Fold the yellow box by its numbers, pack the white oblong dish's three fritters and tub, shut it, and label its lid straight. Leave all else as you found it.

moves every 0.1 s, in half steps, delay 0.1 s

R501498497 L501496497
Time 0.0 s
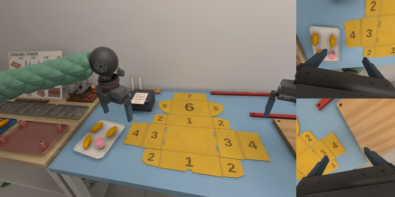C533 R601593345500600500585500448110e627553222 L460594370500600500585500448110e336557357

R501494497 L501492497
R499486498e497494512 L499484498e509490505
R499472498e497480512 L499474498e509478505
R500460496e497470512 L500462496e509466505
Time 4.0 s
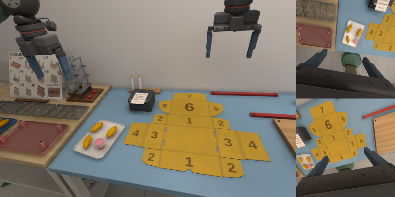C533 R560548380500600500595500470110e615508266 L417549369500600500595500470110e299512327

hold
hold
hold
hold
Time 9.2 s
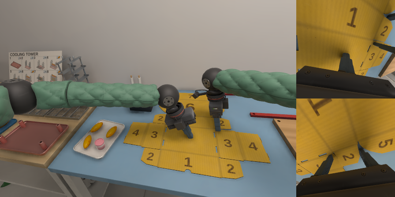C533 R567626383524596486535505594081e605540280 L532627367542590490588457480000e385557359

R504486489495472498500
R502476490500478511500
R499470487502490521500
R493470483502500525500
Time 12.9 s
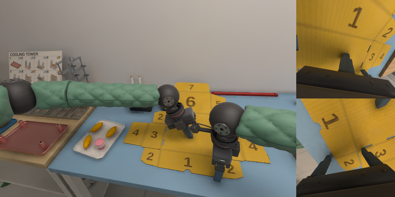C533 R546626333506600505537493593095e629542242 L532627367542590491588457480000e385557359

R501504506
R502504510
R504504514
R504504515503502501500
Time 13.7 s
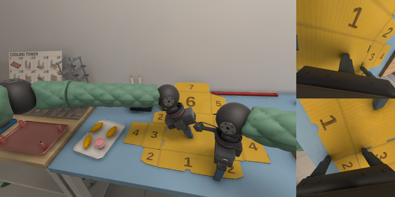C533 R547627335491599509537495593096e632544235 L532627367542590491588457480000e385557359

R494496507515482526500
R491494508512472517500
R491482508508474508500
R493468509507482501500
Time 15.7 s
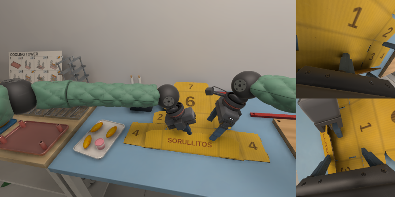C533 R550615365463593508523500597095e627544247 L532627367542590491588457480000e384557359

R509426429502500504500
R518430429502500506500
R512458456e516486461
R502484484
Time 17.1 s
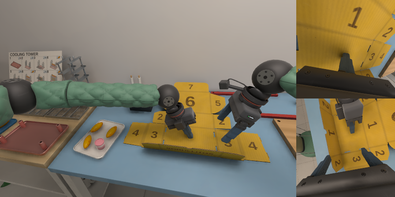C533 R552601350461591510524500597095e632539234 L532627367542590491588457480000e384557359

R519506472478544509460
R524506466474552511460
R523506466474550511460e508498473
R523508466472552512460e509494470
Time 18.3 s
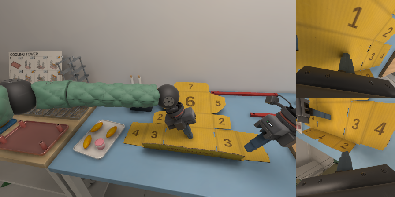C533 R567607331449585510586550513000e639538208 L532627367542590491588457480000e384558359

R515530474476548515500e502504475
R488548488485528511500e499518498
R465556509496510506500e494530531
R461542536e490526559
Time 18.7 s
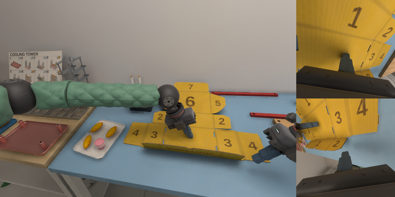C533 R567615327445582513580557482000e639540206 L532627367542590491588457480000e384557359

R473518559e488518573
R485498572500500500500e486512578
R492490573e484510574
R474488566500500496500e483502577
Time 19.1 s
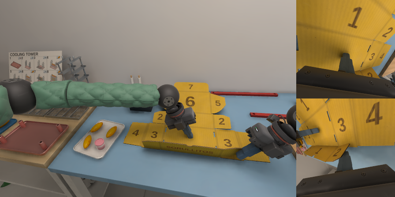C533 R564619340444582513580557481000e636543219 L532627367542590491588457480000e384557359

R455488558499500494500
R439494541499500494500
R431502523499500494500
R429510498499500494500
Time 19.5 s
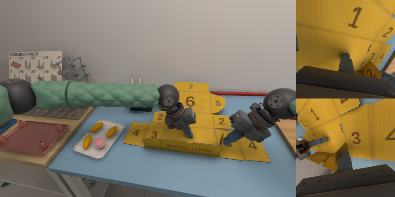C533 R553618351447584512582554481000e632543233 L532627367542590491588457480000e384557359

R436512482499500494500
R446512475500500496500e494498518
R467508479e496500511
R508492499
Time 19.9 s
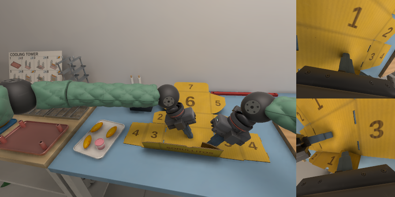C533 R541620347451586512584551481000e631542236 L532627367542590491588457480000e384557359

R549474523500500504500
R580462533502500510500
R597460533503500512500
R601466537504500514500e502508490
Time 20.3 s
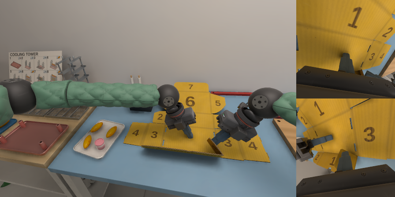C533 R553615352447584513581555481000e633542231 L532627367542590491588457480000e384557359

R597480548504500514500e496510511
R591496561503500512500e487520532
R585510572503500512500e479528553
R569526579503500512500
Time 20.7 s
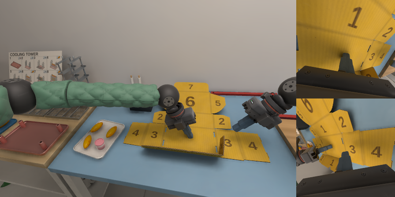C533 R574612364438577514575563483000e631545235 L532627367542590491588457480000e384557359

R555538587503502512500
R524552586504502509500
R494558579503500507500e446548593
R461534541501500502500
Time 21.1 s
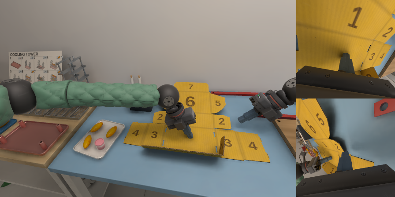C533 R584622382431571516569570484000e622555252 L532627367542590491588457480000e384557359

R440498502
R444470472499502492500
R457454462497500488500
R456450473497500488500
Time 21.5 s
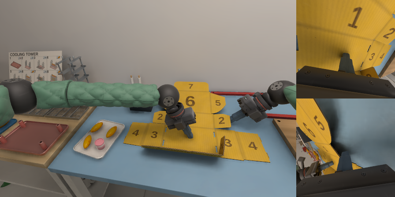C533 R574621382434573516571568483000e625551249 L532627367542590491588457480000e384557359

R445456489496500486500e497464519
R436472508496500485500e485468537
R433492520497500484500e474482557
R432516525496500485500
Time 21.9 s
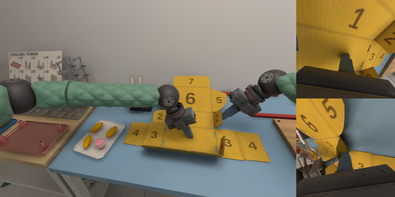C533 R562614381442580514578560482000e623544254 L532627367542590491588457480000e384557359

R439532524496500486500
R453540518498500490500
R468538507499500492500
R487514499
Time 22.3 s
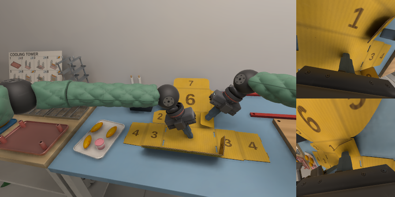C533 R551621385450586512583552480000e618545262 L532627367542590491588457480000e384557359

R509480496499500498500e497488508
R530438489499500494500
R547408482497500488500
R553394475495500483500
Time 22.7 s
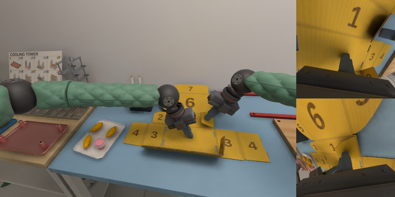C533 R554614384454588512586548480000e621538259 L532627367542590491588457480000e384557359

R548402475494500481500e509438490
R528438484496500486500
hold
R500498500
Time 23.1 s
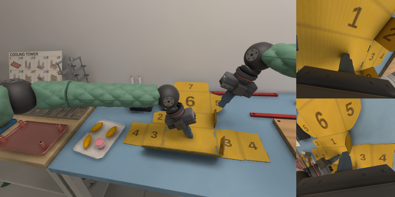C533 R563598380463593509590538479000e623528256 L532627367542590491588457480000e384558359

hold
R497498499
hold
hold
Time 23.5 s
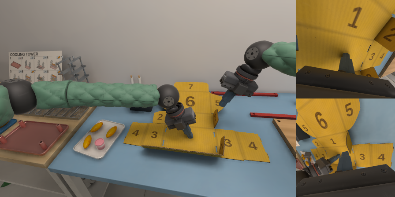C533 R563598380463593509590538479000e623528256 L532627367542590491588457480000e384557359

R496498500
hold
hold
hold
R496496500501484497540
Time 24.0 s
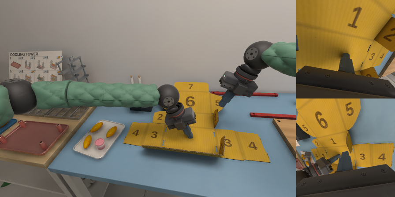C533 R563598380463593509590538479000e623528256 L532627367542590491588457480000e384557359

R496496500503468497540
R494496501503462497540
R496494500501464497540
R496494500500464496540e480500535
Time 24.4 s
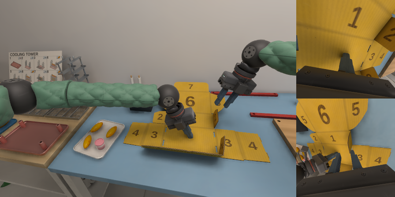C533 R562598380464593502593536500050e621529260 L532627367542590491588457480000e384557359

R496496500502464495540
R496496500503464497531
R496496500501462497500
R498494501501462497500
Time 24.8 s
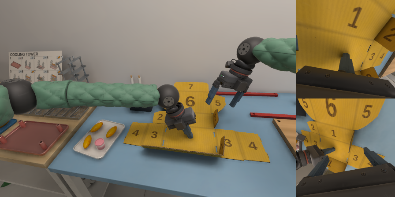C533 R561597380467594494590534526110e618529264 L532627367542590491588457480000e384557359

R496494502502464495500
R496496500502464495500e480498530
R496496500503464497500
R498496501501464497500
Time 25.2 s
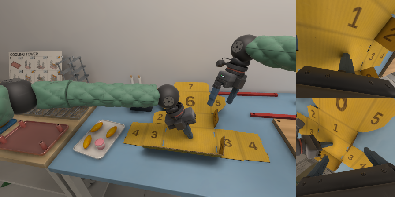C533 R561596380472595487580531551110e615528268 L532627367542590491588457480000e384557359

R498496501501464497500
R496496502502464495500
R496498502502464495500e478498529
R496498502503464497500
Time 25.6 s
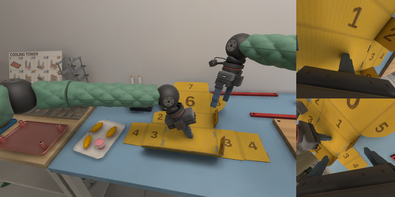C533 R561596381479596481564528571110e612528272 L532627367542590491588457480000e384557359

R499500503503464497500
R499504503501464497500
R499504503500464496500e477500527
R497510503502464495500
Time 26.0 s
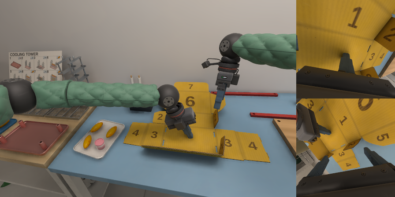C533 R561597382487597478543526587110e610527276 L532627367542590491588457480000e384557359

R497520503503466497500
R499552503501476497500
R499576498501486497500e483538520
R492552475502494499500e501524497
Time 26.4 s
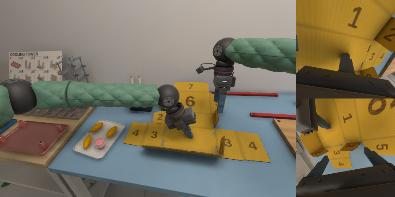C533 R561605382494597477524524594110e608531278 L532627367542590491588457480000e384557359

R486508452e518508477
R487478440504500498500e527492467
R484470437504500498500 Le518518497
R483476435504500500500
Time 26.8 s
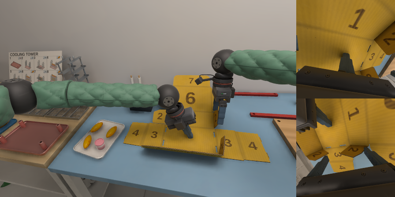C533 R559607373495598480522521595110e614528270 L532627367542590491588457480000e384557359

R483488435506500499500
R485502439506500498500
R486506447504500498500
R488508457504500498500
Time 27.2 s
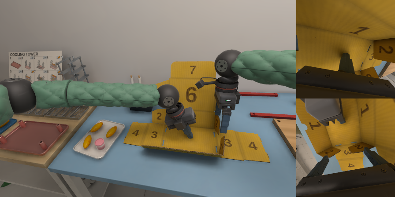C533 R556605359497599485522515596110e621528259 L532627367542590491588457480000e384557359

R491508469504500500500
R493510483508500499500
R495510493514500496500
R498506501510500498500
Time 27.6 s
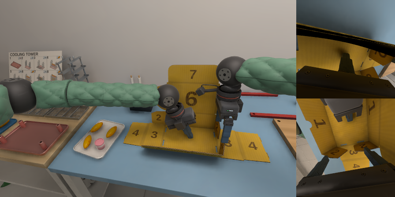C533 R554607354498600492522509597110e624529254 L532627367542590491588457480000e384557359

R502502504504500498500
R502502510
R502500514
R500502511
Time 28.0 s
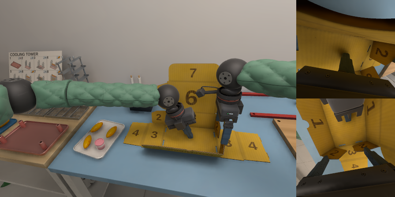C533 R555607355499600496522504597110e624529255 L532627367542590491588457480000e385557359

hold
hold
R500508504500500500460
R500512511502500499460
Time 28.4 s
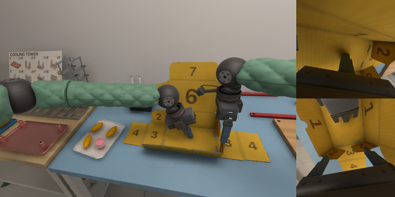C533 R555607356499600497523503597110e624529255 L532627367542590491588457480000e385557359

R500512511502500499460
R501510506504500500473
R500506504504500500500
R500506504
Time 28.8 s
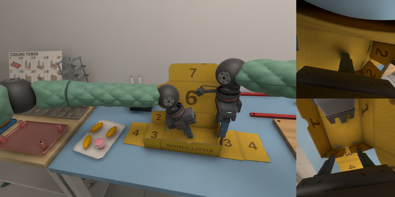C533 R555608358500600499522501597058e624530255 L532627367542590491588457480000e385557359

R499502503502500499500
R498504501
R498512501
R498518501
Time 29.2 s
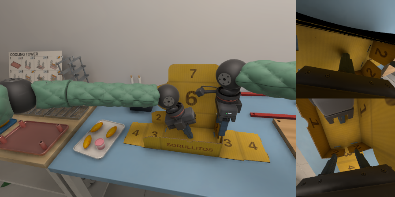C533 R555608359500600501523499597055e624530255 L532627367542590491588457480000e385557359

R497524499e494510511 L498524494
R499528498e494512511 L498516494
R499530498e494516511
Re494516511
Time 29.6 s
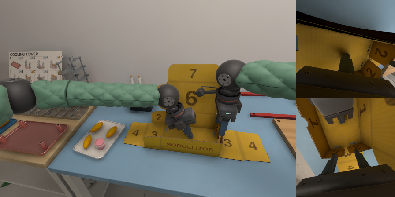C533 R555609359500600502523498597053e624529255 L532627367542590491588457480000e385557359

hold
hold
L491498495
L477480497498502501500
